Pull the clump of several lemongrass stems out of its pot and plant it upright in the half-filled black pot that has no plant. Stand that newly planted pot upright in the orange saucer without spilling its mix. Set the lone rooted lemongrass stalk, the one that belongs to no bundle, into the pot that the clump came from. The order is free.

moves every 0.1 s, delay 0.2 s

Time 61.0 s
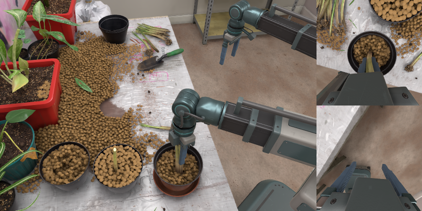C548 R589692498500600500573500568080e606630480 L525692363499599488460511591014e549630361

L500499500500535501500
L500499500500534501500
L500499501500534500500
L501499501500534500500
L501499500500528500500
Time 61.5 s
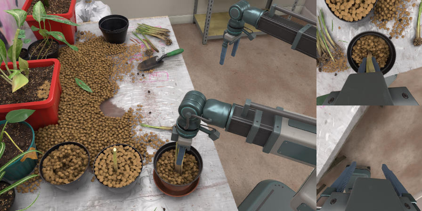C548 R589692498500600500573500568080e606630480 L524692363492599491524511597014e553630359

L501499499500520500500
L500499500501511500500
hold
hold
hold
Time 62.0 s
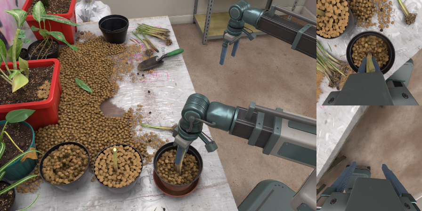C548 R589692498500600500573500568080e606630480 L525692364489599496563510577014e555630357

hold
hold
R500499499
R500502499 L501501499
R501504500 L501504499
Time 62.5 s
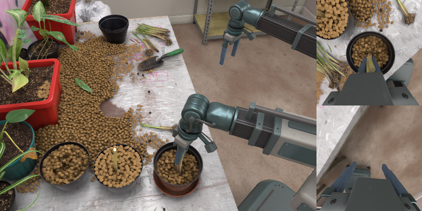C548 R589692498500600500573500568080e606630480 L524692364489599496563510577014e554630357

R501504500 L500503500
hold
L500499499500500500500
hold
hold
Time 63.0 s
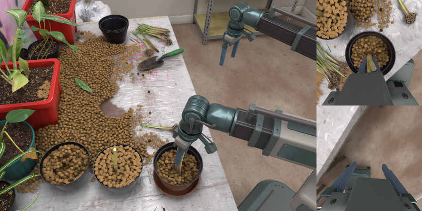C548 R589694498500600500573500568080e606631480 L525693364489599496563510577014e555631357

hold
hold
hold
L500499499500493500500
L500499499500484500500
